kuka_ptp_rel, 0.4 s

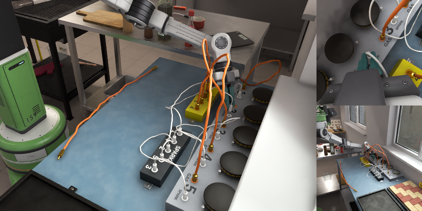R joints -45 55 69 35 -91 -56 75, 989 139 83, 43 -44 -79, -72 -69 -1, 11. Torso joints 591. Base. Camera 1153 -726 721, -37 70 -61, 88 48 1

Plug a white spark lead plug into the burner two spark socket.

PTP_REL {A1 1.70, A2 -0.21, A3 -1.14, A4 -3.40, A5 -0.94, A6 0.43, A7 2.63}
GRIP(0.4)
